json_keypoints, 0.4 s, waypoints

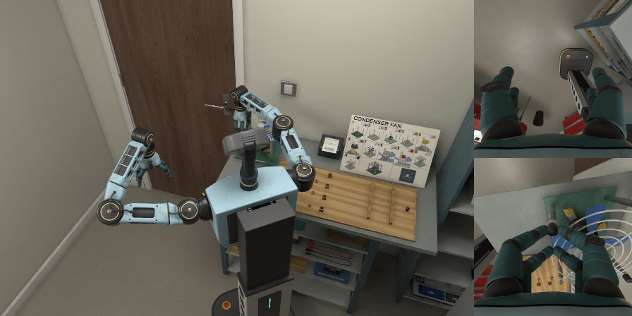R 622 -183 199, -4 -3 -100, 68 -74 0, 10, tips 19 -13 130, 19 12 131, -19 6 129, -19 -6 129. L 339 323 313, 0 0 -100, 0 -100 0, 112, tips 19 66 131, 19 -66 131, -19 -66 131, -19 66 131. Base. Camera -838 340 1457, 69 -23 -69, -35 -94 -4
{"right": {"points": [626.7, -179.6, 319.1, 612.5, -172.5, 199.2, 632.5, -194.3, 199.2], "thumb": [18.6, -13.3, 130.4], "index": [18.6, 12.5, 130.6], "middle": [-18.6, 6.3, 128.6], "ring": [-18.6, -6.0, 128.6]}, "left": {"points": [339.2, 323.6, 432.9, 339.0, 257.6, 313.0, 339.0, 389.3, 312.8], "thumb": [18.6, 66.1, 131.1], "index": [18.6, -66.1, 131.0], "middle": [-18.6, -66.1, 131.0], "ring": [-18.6, 66.1, 131.0]}, "base": [0.0, 0.0, 0.000]}

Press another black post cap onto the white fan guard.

{"right": {"points": [627.6, -179.2, 336.8, 616.3, -175.9, 216.9, 629.8, -190.6, 216.9], "thumb": [18.5, -5.3, 127.6], "index": [18.6, -0.4, 125.6], "middle": [-18.6, 0.9, 125.9], "ring": [-18.6, -0.7, 125.9]}, "left": {"points": [339.3, 322.9, 433.2, 339.1, 257.0, 313.2, 339.2, 388.7, 313.2]}}
